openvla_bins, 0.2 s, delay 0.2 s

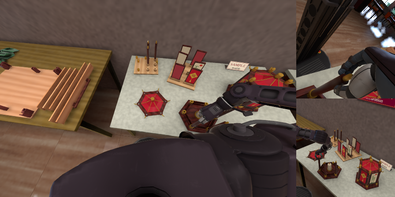R 285 111 510, -1 48 88, -88 42 -24, 19, tips 12 20 104, 20 51 105, 7 52 105, -8 36 47, -19 35 43. Base. Camera 694, 0 -47 -88

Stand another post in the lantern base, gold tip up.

128 122 116 128 128 128 131 128 129 128 128 128 128 128 127 128 128 128 129 128 128 130 128 128 128
